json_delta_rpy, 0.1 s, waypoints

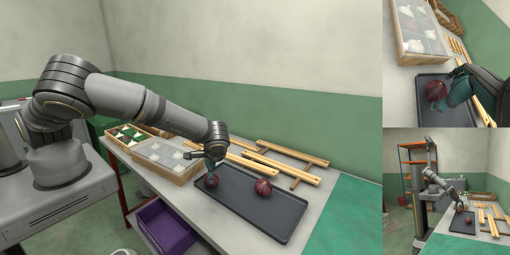R 429 -258 817, -1 -2 -100, 75 66 -2, 43, tips 13 1 105, 13 78 105, 5 36 62. Base. Camera 43 -596 1204, 62 69 -38, 73 -68 -4

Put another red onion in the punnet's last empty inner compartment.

{"arm": {"position": {"x": 0.0, "y": 0.0, "z": -16.0}, "rotation": {"roll": -0.1, "pitch": 0.0, "yaw": -0.1}, "thumb": {"thumb_x": 0.1, "thumb_y": 0.6, "thumb_z": 0.0}, "index": {"index_x": 0.0, "index_y": 0.2, "index_z": 0.0}, "middle": {"middle_x": 0.0, "middle_y": 0.0, "middle_z": -0.8}}, "base": {"forward": 0.3, "left": -0.3, "turn_left": 0.0}}
